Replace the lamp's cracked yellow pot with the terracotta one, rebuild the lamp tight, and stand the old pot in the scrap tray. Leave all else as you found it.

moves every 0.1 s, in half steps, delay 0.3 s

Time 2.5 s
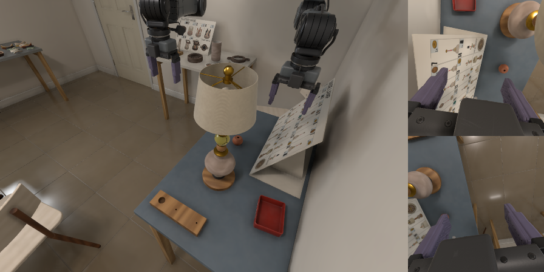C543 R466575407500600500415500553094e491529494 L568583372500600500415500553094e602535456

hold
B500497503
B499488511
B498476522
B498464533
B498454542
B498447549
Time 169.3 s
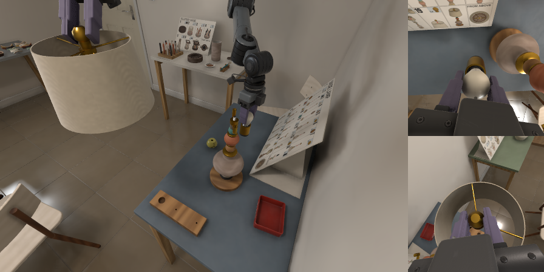C543 R448523334504569428400499494026e423509458 L544606390500600500440499420043e538528474

L495408452500416500500
L489410452500414500500
L482416450500410500500e501446435
L475426454500408500500e498450446
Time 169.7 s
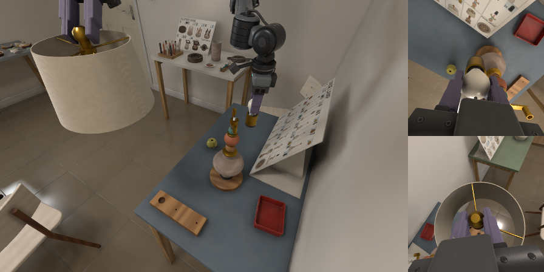C543 R448523334503569428400499494026e423509458 L544586380500600499500499400043e539521462

L468442461500406500500e489454457
L459458470500406500500e475458466
L449478479500406500500e465464475
L446492485500410500500e459468484
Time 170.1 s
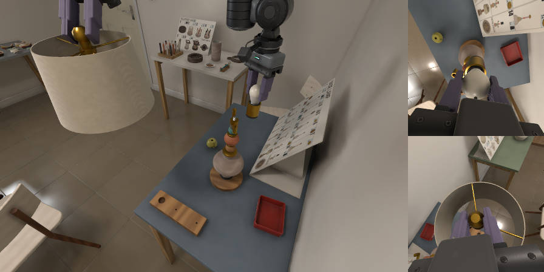C543 R448523334503569428400499494026e423509458 L539570370501600500565499424043e538509450

L452502491500426500500e465476492
L463504494499444499500
L482504498499468499500
hold
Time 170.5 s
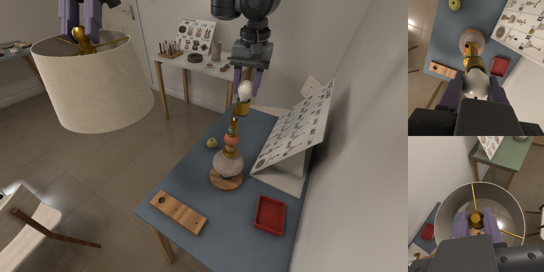C543 R448523334503569428400499494026e423509458 L528567367501600501598499479043e530502446

hold
hold
hold
L499504499501500501500
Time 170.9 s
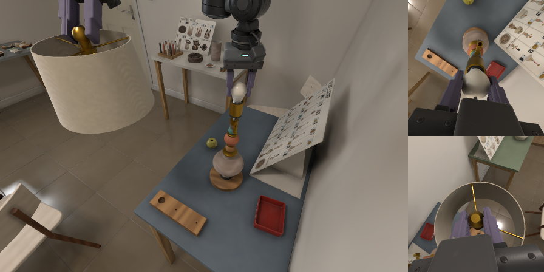C543 R448523334504569428400499494026e423509458 L526568367501600500600499493043e528501445

L500508497500500503500
L500508497
L500510500
L499510501
L500510500
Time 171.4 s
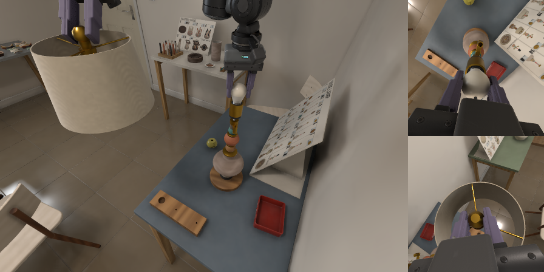C543 R448523334504569428400499494026e423509458 L526569366500600500600500493043e527501445

L499506499
L500504500
hold
hold
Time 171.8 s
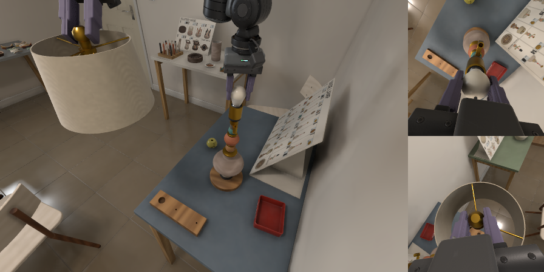C543 R448523334504569428400499494026e423509458 L525571366500600500600500493043e527501446

L501504501500528500500
L501504501500560500500
L500504500500584500500
L500504500500602500500e525536520
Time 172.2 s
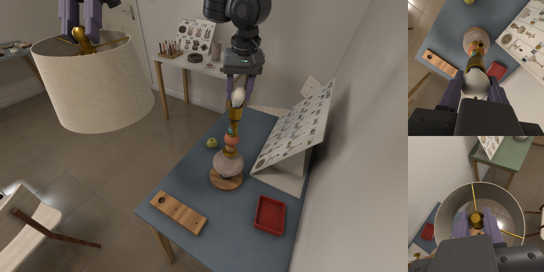C543 R448523334504569428400499494026e423509458 L525571366500600500599500485043e527502446

L501504501500610500500
L501504501500614500500
L500504500500614500500
L500504500500612500500
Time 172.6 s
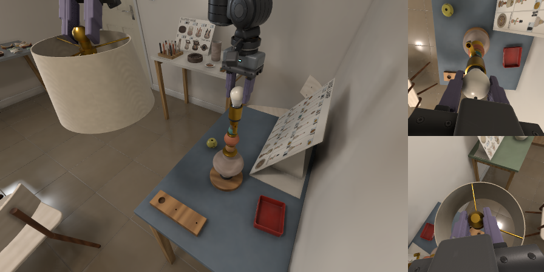C543 R448523334504569428400499494026e423509458 L525571366500600500564500423043e532509450

L500504500499612499500
L500504500499614499500
L500504500500614500500
L500504500500612500500
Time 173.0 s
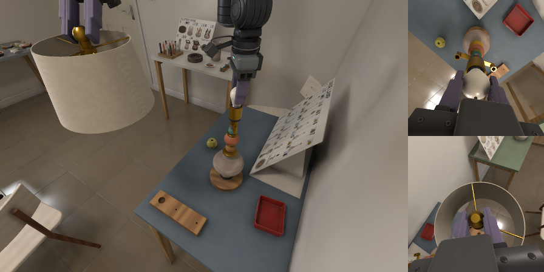C543 R448523334504569428400499494026e423509458 L525571366500600500484500401043e536514454

L500504500499612501500
L500504500499612501500
L500504500500612500500
L500504500499612501500
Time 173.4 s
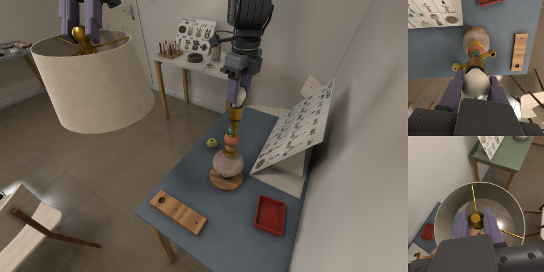C543 R448523334504569428400499494026e423509458 L525571366499600500415499447043e539516456

L500504500499612501500
L500504500500614500500
L500504500500614500500
L500504500499612501500
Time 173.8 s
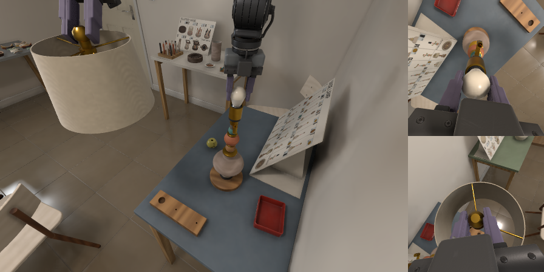C543 R448523334504569428400499494026e423509458 L525571366499600500404499528043e541516455

L500504500500612500500e516476476
L500504500500612500500
L500504500500612500500
L500504500500614500500
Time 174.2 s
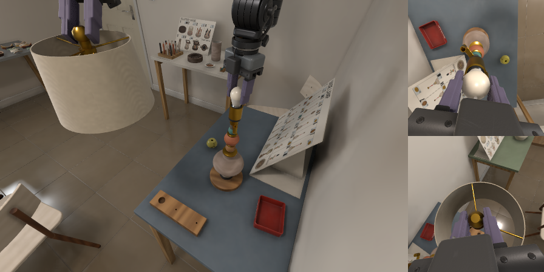C543 R448523334504569428400499494026e423509458 L525571366499600500458499591043e543512451

L500504500500614500500
L500504500500612500500
L500504500499612501500
L500504500499612501500
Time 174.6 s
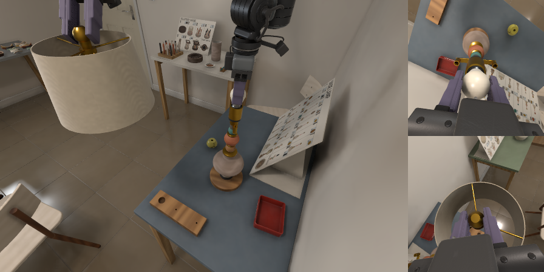C543 R448523334504569428400499494026e423509458 L525571366499600501541499591043e547505445

L500504500497614500500
L500504500499610501500
L500504500500594500500
L500504500500572500500e503494497
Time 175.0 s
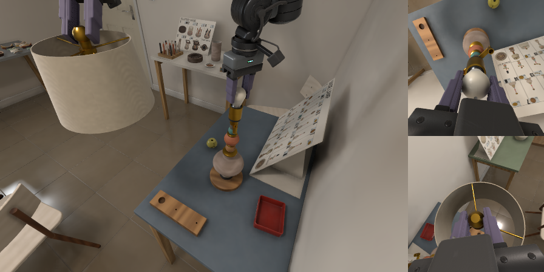C543 R448523334504569428400499494026e423509458 L525572366500600501596500530043e550497439

L501504501500540500500
L501504501500514500500
hold
hold
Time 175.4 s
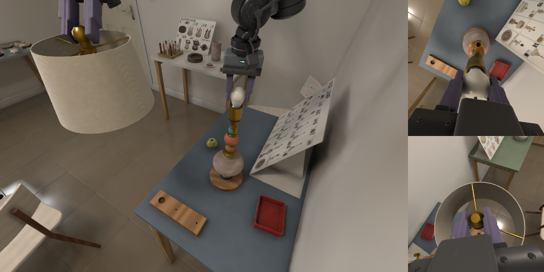C543 R448523334504569428400499494026e423509458 L525572366501600500597500477043e550494438

L500500500
hold
hold
hold
L500500500500500500510
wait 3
L500500500500498500500
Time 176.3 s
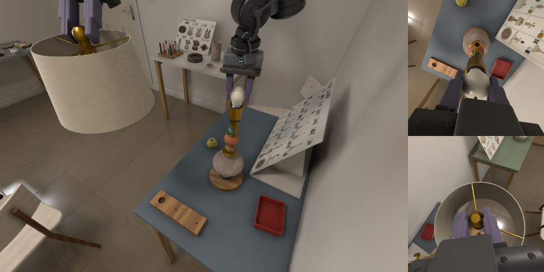C543 R448523334504569428400499494026e423509458 L525572366501600500597500475043e550494438

L500502500500478500500
L499504499500450500500
L497502500500422500500
L499500501500400500500
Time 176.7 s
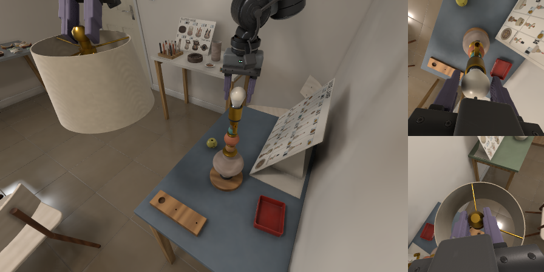C543 R448523334504569428400499494026e423509458 L526572366501600501598500482053e550495438

L500500500500392500500e494532520
L500500500500390500500
L500502500500388500500
L500500500500388500500
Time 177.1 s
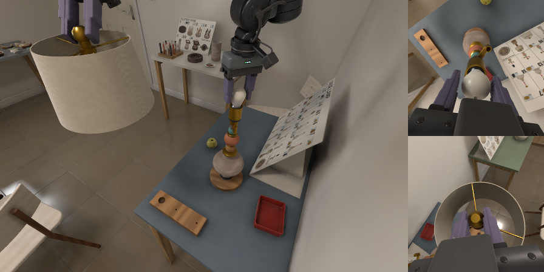C543 R448523334504569428400499494026e423509458 L525572366500600501586500550053e549499441

L499500499500390500500
L500500500500390500500
L500500500500390500500
L500500500501390499500
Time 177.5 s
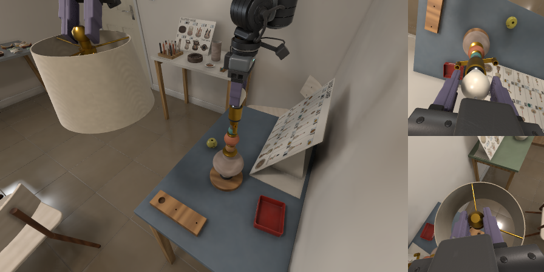C543 R448523334504569428400499494026e423509458 L525572366499600501508499600053e546507446

L499500499501390499500
L499500499500390500500
L500500500499390499500
L500500500499390499500
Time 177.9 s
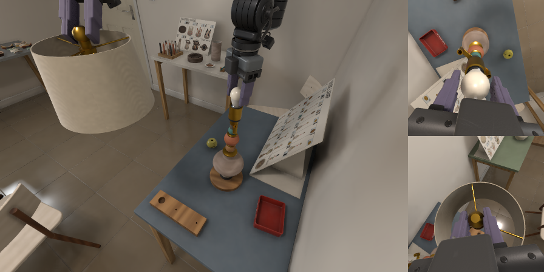C543 R448523334504569428400499494026e423509458 L525572366499600501438499579053e543512452

L499500499500390500500
L501500499500390500500
L501500499500390500500
L500500500501390499500
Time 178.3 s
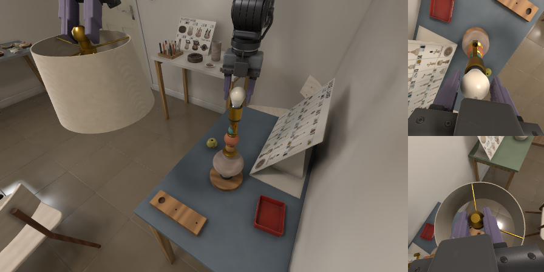C543 R448523334504569428400499494026e423509458 L525572366499600500400499505053e540516455

L500500500501390499500
L499500499500390500500
L500500500500390500500
L500498500500390500500
